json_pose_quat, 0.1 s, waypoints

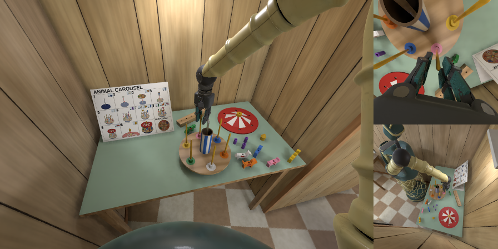R 723 -49 175, 0 0 -100, 51 86 0, 26. Base. Head 3 43. Camera 133 4 674, 73 3 -68, 5 -100 0
{"arm": {"position": [0.723, -0.049, 0.175], "rotation": [0.002, -0.264, -0.965, -0.002], "gripper": 0.026}, "base": [0.000, 0.000, 0.000], "head": [0.047, 0.749]}

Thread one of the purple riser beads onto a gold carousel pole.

{"arm": {"position": [0.722, -0.050, 0.206], "rotation": [0.000, -0.264, -0.965, -0.004]}, "head": [0.048, 0.750]}
